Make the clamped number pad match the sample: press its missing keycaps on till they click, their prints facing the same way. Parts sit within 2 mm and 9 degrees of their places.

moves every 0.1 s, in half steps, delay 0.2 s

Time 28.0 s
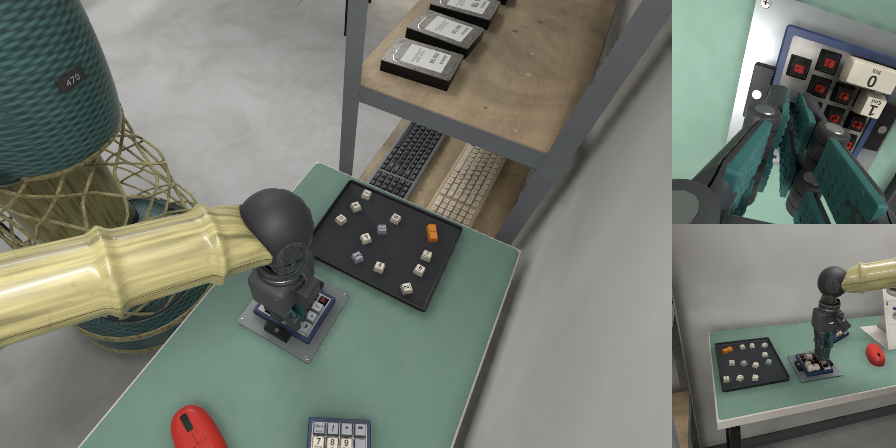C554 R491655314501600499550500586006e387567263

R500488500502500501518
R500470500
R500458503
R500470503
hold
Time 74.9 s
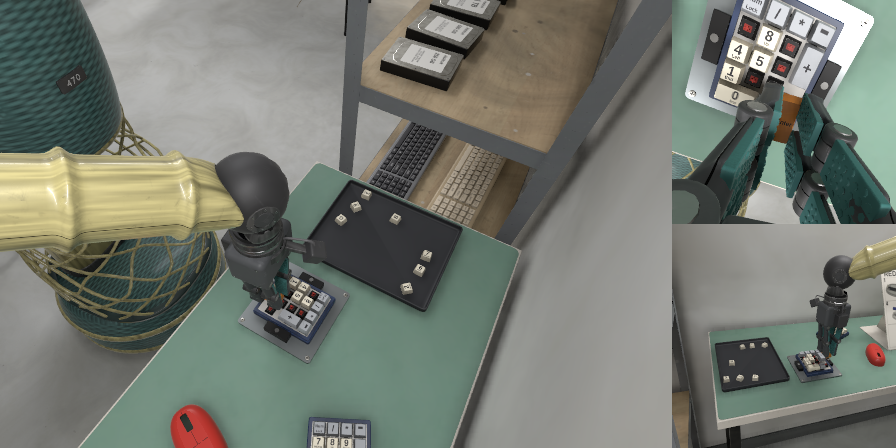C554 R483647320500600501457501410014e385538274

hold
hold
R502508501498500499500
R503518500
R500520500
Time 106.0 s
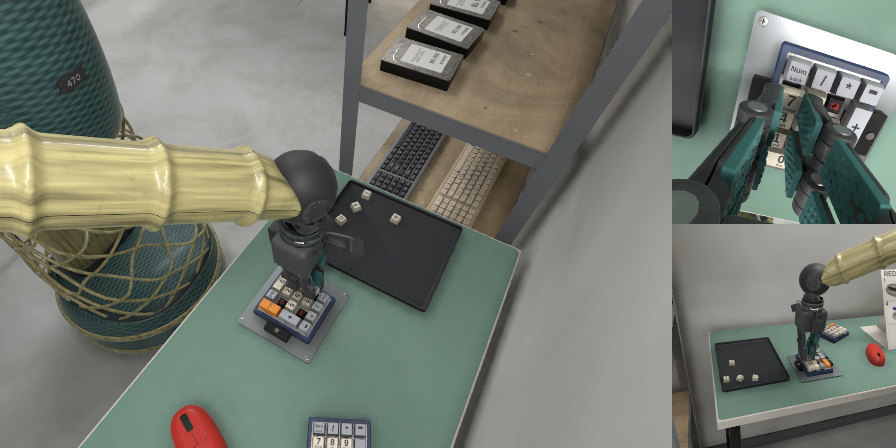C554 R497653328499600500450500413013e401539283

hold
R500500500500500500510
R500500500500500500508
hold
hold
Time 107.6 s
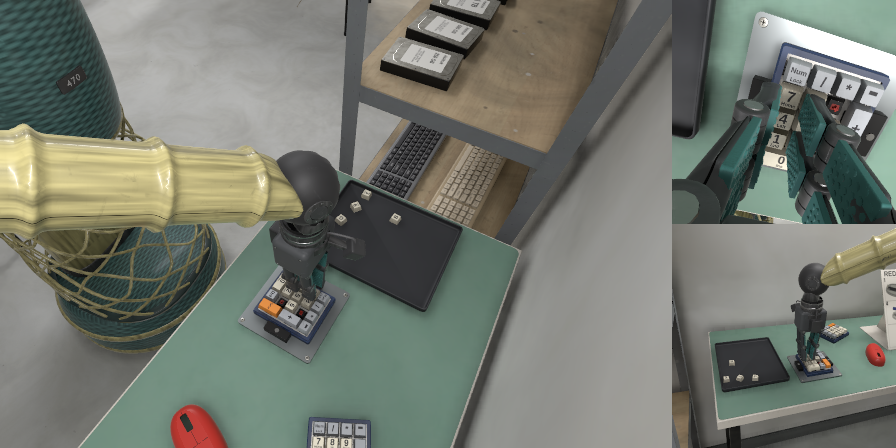C554 R497652328499600500450500413009e401539283

R499504502
R499510502
R500514500
R500516500
R500516500
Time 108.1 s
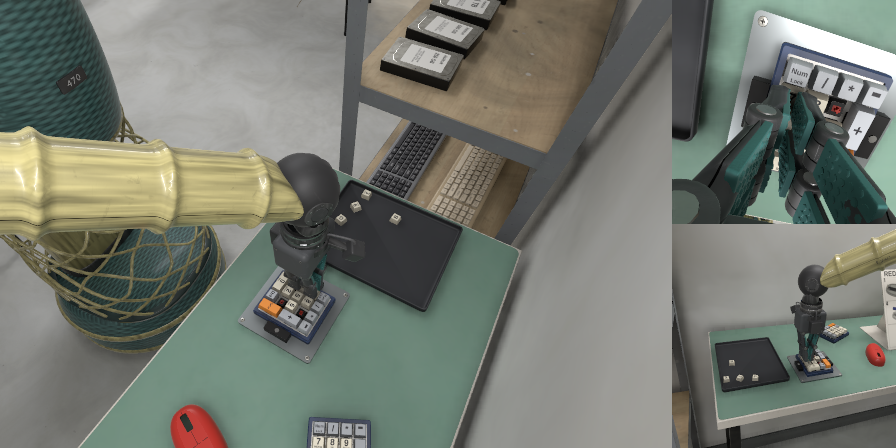C554 R497654328498600500450499413005e402539283

R500522500
R500524500502500501500
hold
R500514500
R500498500500500500500
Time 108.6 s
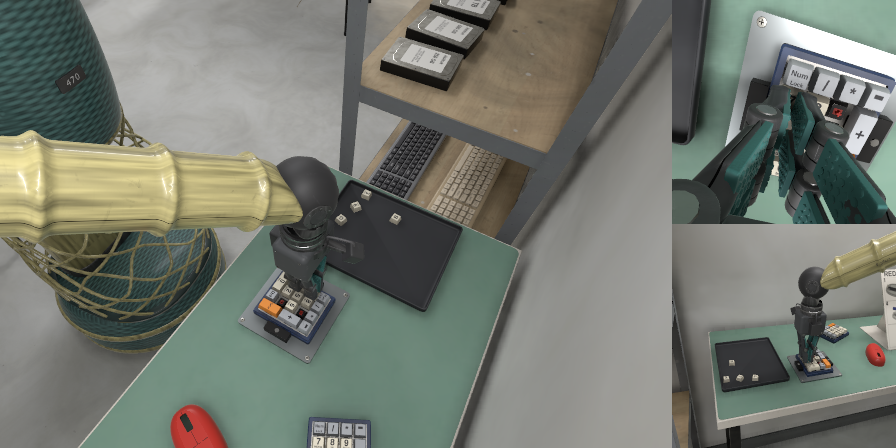C554 R497655328499600500450500413005e402540283

R500480500500500497518
R500460500
R499462502500500500500
R500482503
hold
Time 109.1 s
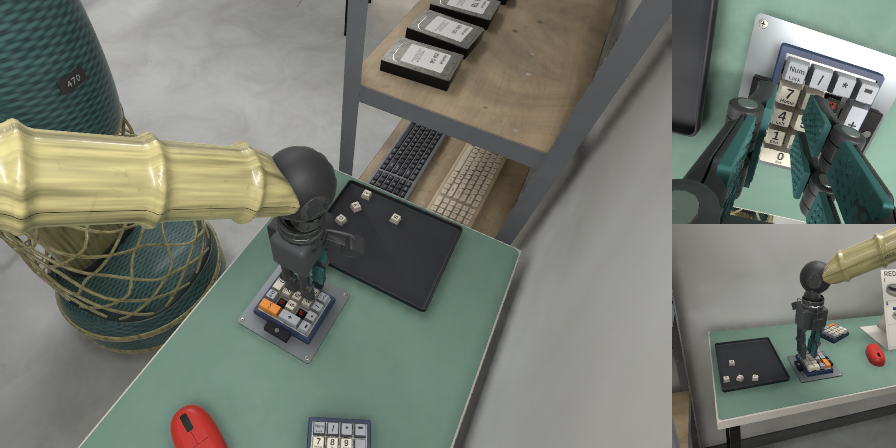C554 R497649327500600500450500413024e400538283

hold
hold
hold
hold
R506490512500506500500
R514478528500512500500
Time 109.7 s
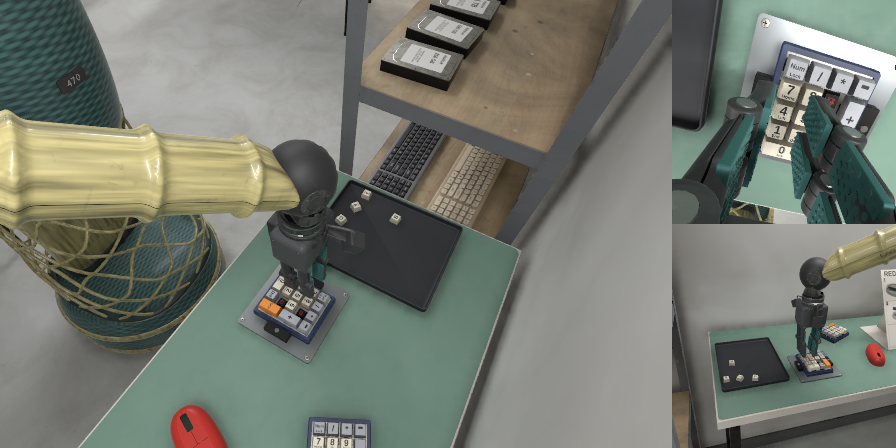C554 R497649328500600500450500413024e400537283

R525474546500520500500
R531480558500526500500
R537488570500526500500
R543496577500526500500
R545504581500528500500
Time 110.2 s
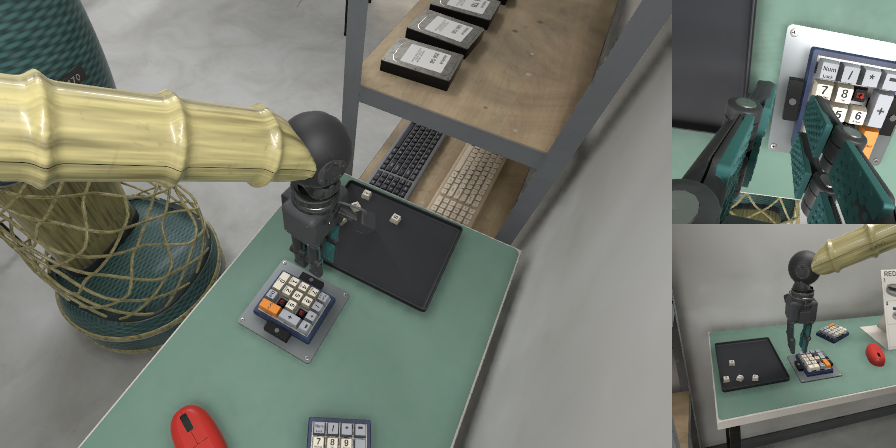C554 R502644337500600500438500421024e405533290

R545510581500528500500
R542516581500528500500
R540522577500528497500
R537530570500528497500
R531532558500526500500
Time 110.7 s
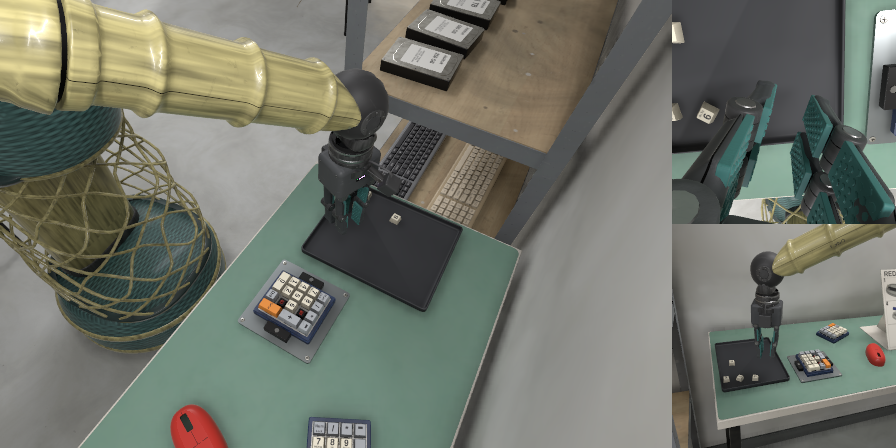C554 R514645358499600500420499440024e422532307

R523532540500520500500
R514526525501514498500
R506514512501508498500
hold
hold
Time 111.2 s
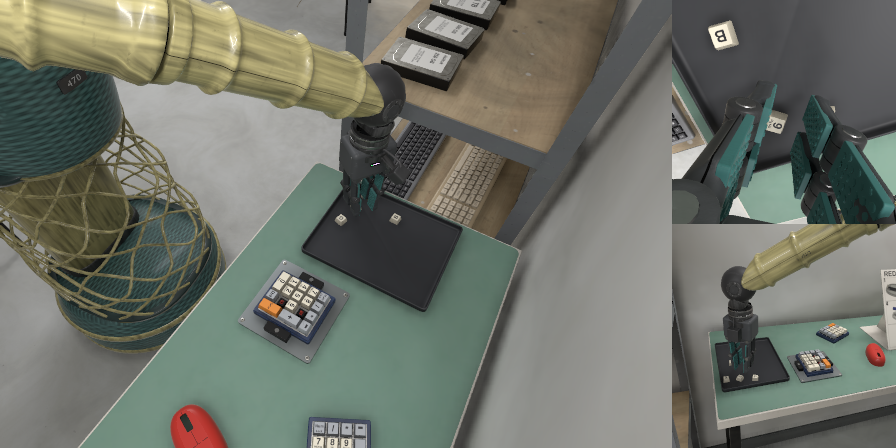C554 R521654372499600500409499459024e433535320

R499498502
hold
hold
R500514500
R498526499498500499500
R498526499
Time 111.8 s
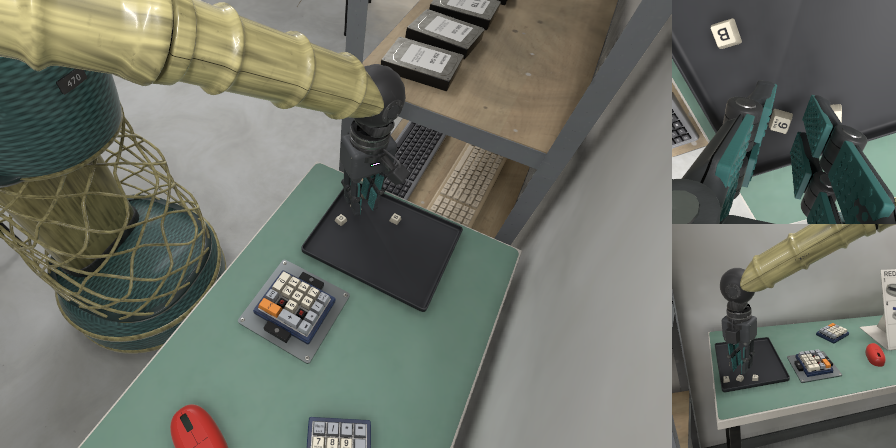C554 R522654373500600500408500460024e433535320

R500516500
R500510500
R501506498
R500504500
hold
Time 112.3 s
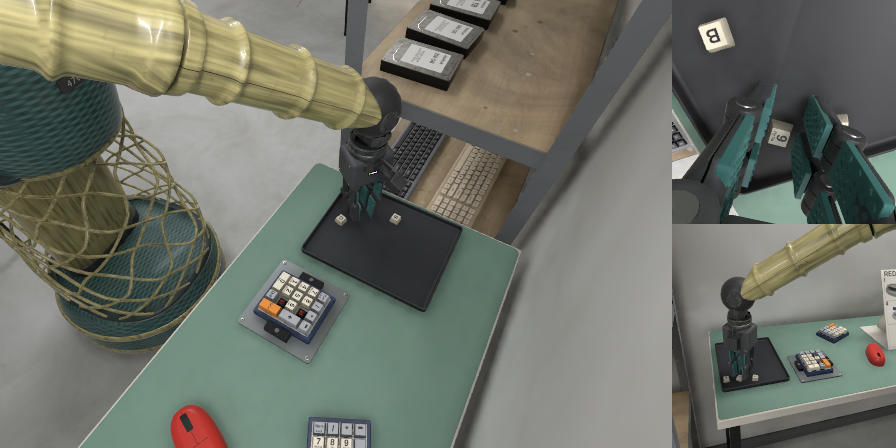C554 R521659373500600499408500460024e435538321

R498500499500500500476
hold
R500500500
hold
R500498500
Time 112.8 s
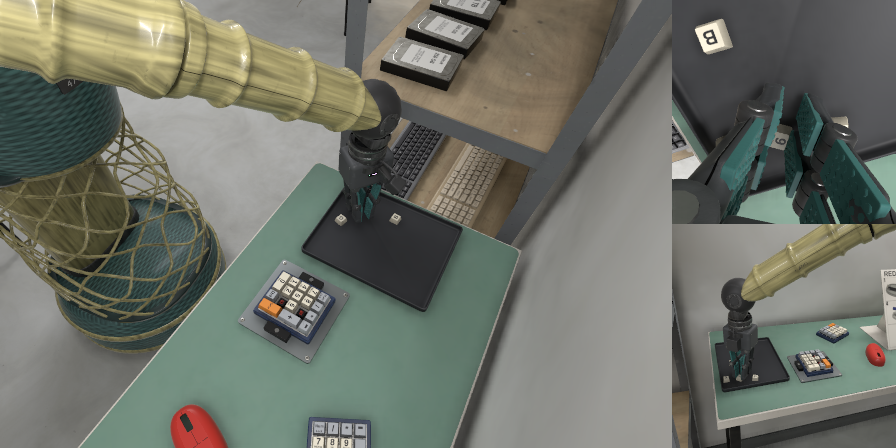C554 R521660372500600500408500460014e435538321

R500492500
R500482500
R499470502
R499464502
R500474500
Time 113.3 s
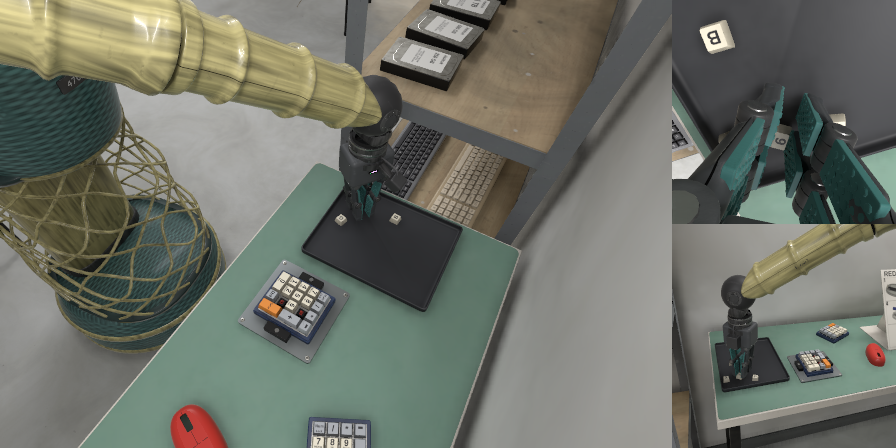C554 R521657372500600500408500460014e434537321

hold
hold
hold
R495490494500486500500
R492480481500468500500
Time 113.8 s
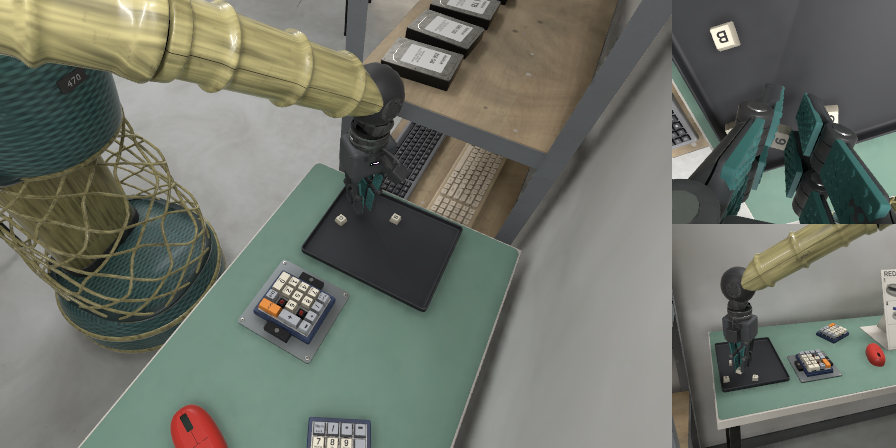C554 R521653372500600500408500460014e432535320

R485474466500450500500
R478472456502436501500
R474472448502430501500
R471476439500428500500
R469482435500428500500
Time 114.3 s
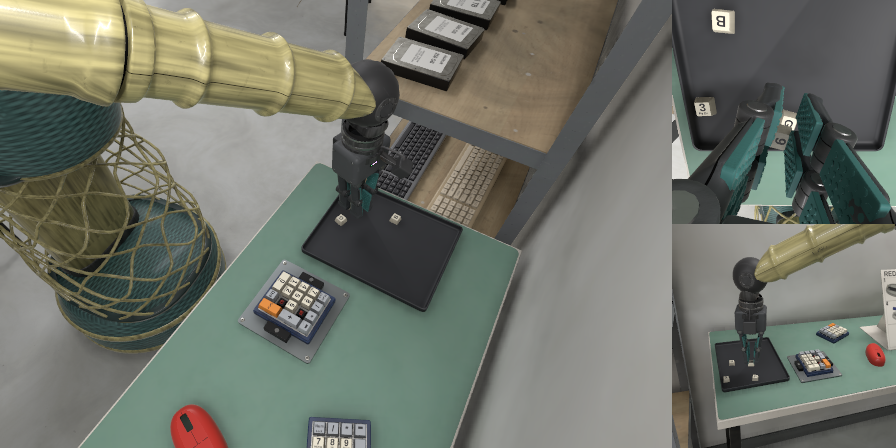C554 R517647364500600500433500425014e427535311

R469486435502428501500
R469492435500428503500
R469496435499428502500
R469498435500428500500
R467502433500430500500
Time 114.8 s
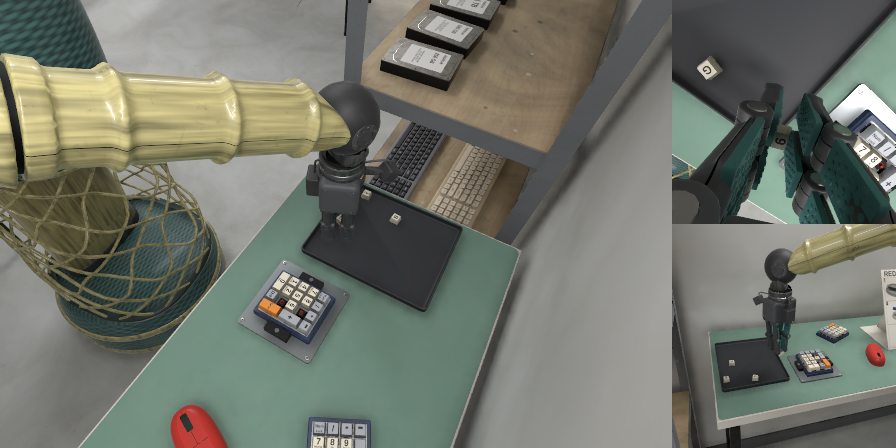C554 R509643346500600501497501400014e414541292

R470506433500428500500
R471510436499428502500
R472518444499430502500
R476524452499432502500
R483524465500444500500
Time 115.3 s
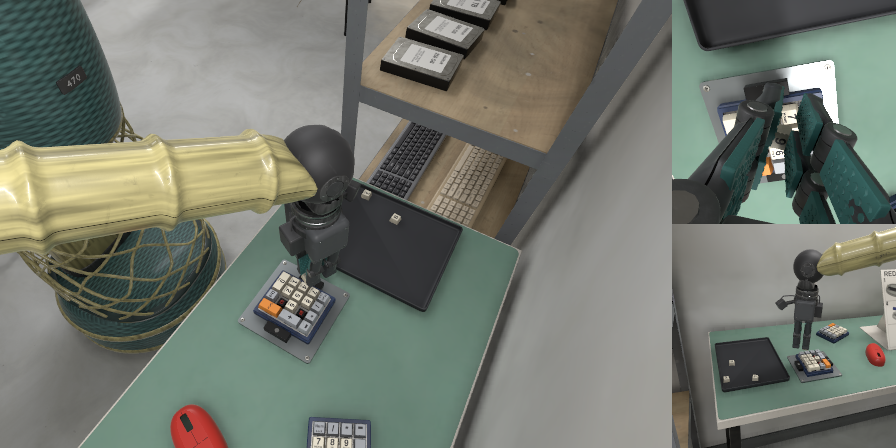C554 R501645328500600501561501421014e400548277

R491520478500460500500
R496510489498478499500
R498502499
hold
hold
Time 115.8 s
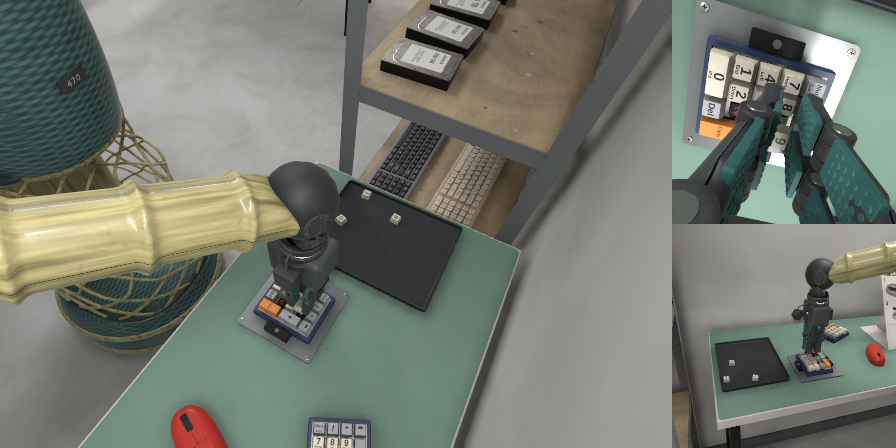C554 R497650321500600500586500450014e395554271

R500510500500498500500
R500520500
R500520500
R499516502
R499510502
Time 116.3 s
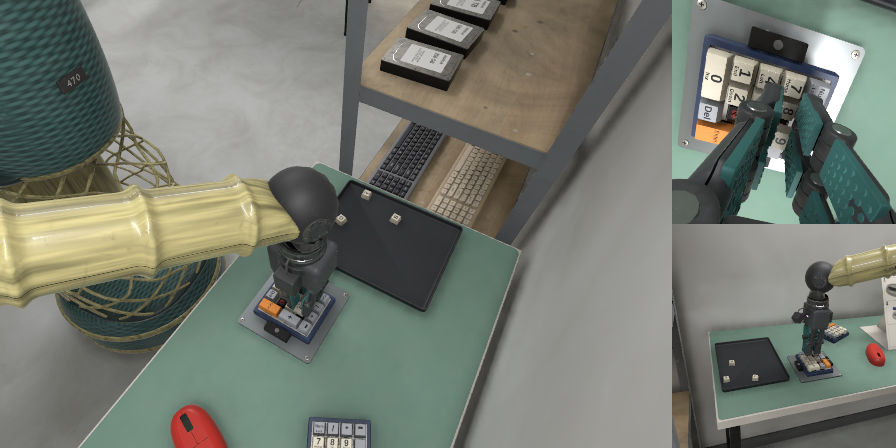C554 R497653321500600500587500450014e395555271

R502506501
hold
R499502502500500500510
R499502502500500500508
hold
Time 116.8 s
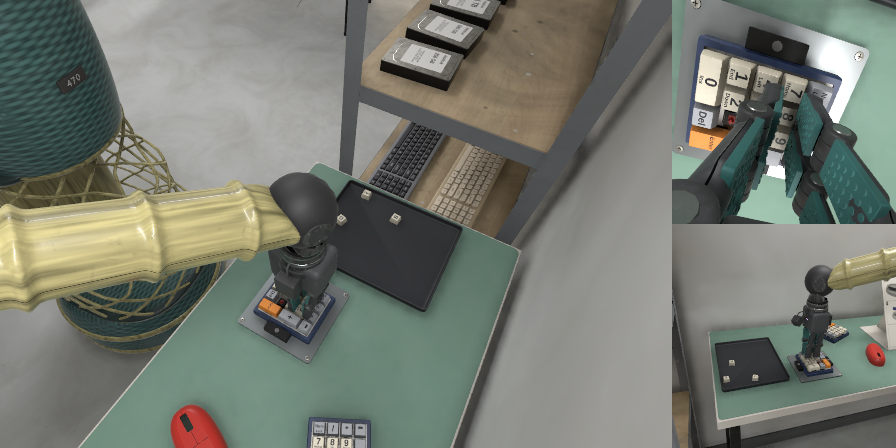C554 R497655321500600500587500450014e396556271

hold
hold
R500496500
R500488500
R500488503
R500494503503500500500
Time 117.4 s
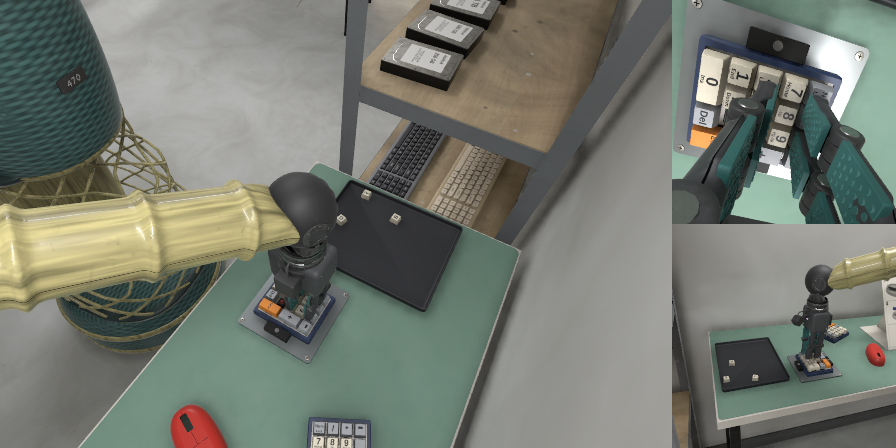C554 R497654321500600500587500450022e396556271

hold
hold
R500498500
R500498500500500500486
hold
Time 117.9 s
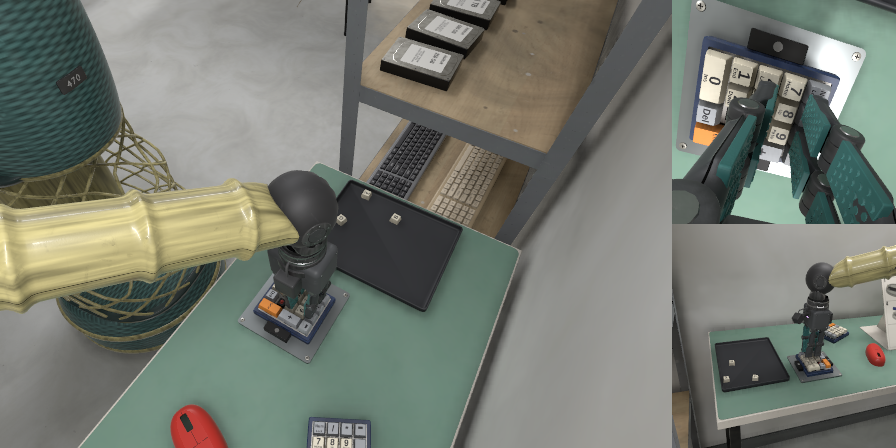C554 R497653321500600501587501450022e395556271

hold
hold
R500502503
R500508503
R499514502
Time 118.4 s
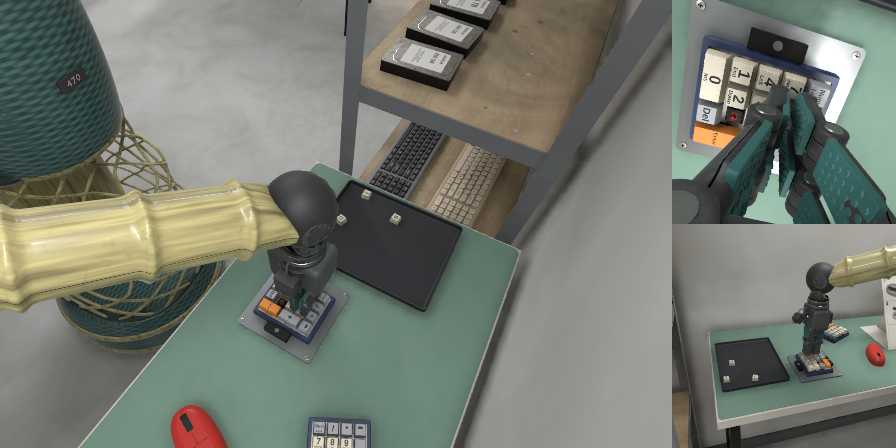C554 R497653321500600502587501450005e395556271

R500516500
R500516500
R500522500
R500526500
hold
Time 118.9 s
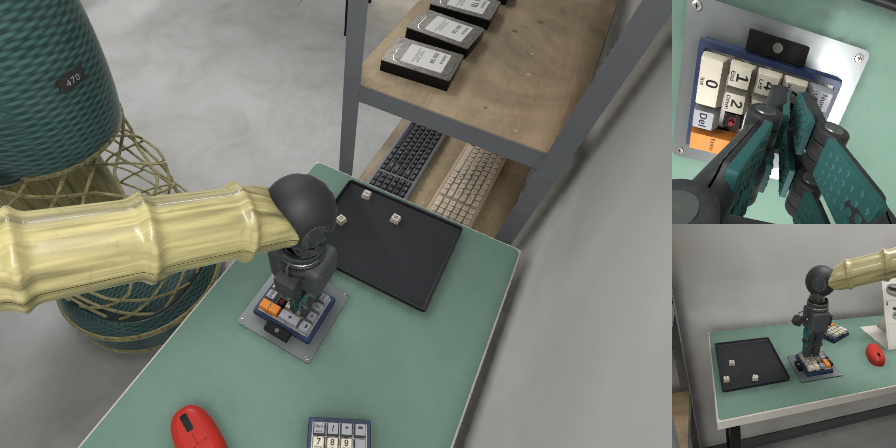C554 R497655321500600501587500450005e396557271

R500516500500500500500
R500500500
R500482500499500502518
R500462500
R499462502
R499480502
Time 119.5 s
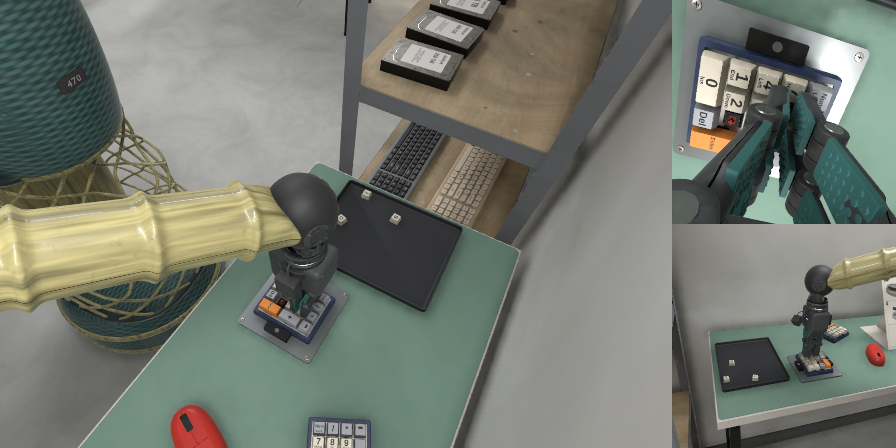C554 R497654321499600500587501450010e396556271

hold
hold
hold
hold
hold
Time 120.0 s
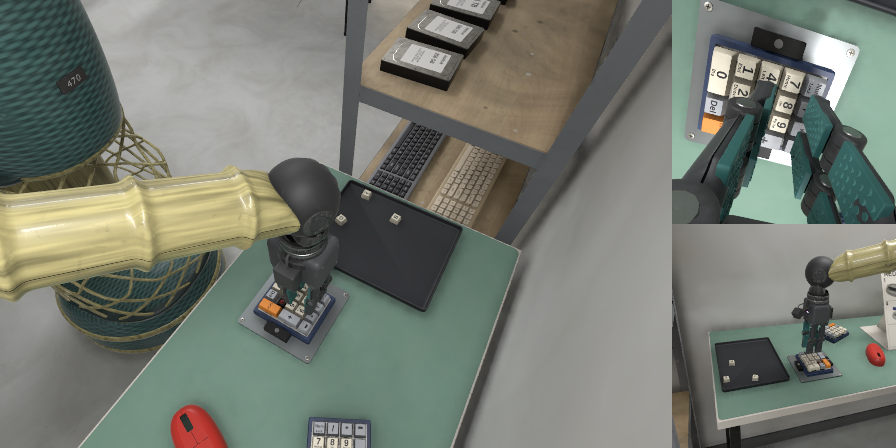C554 R497649321499600500587501450024e395554272

hold
R506490515
R515480531
R523476550498498499500
R528478563
R534484575
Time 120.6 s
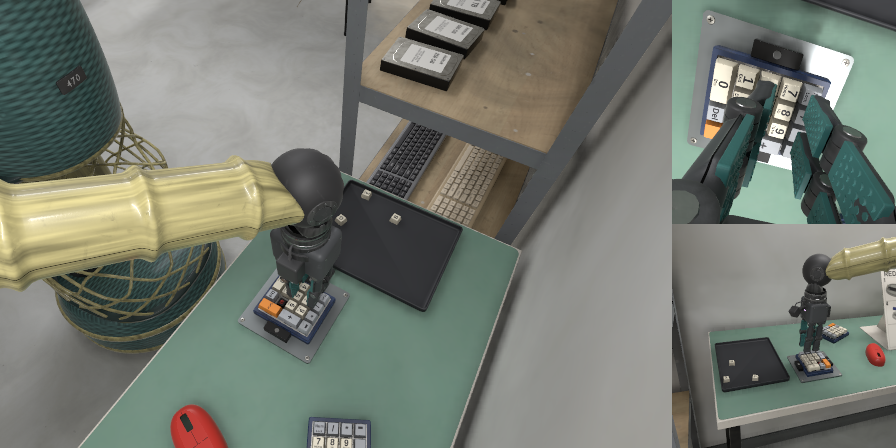C554 R499646324499600500587501450024e397552273

R538492583
R539500589501498498500
R540506590
R540510587
R539514589
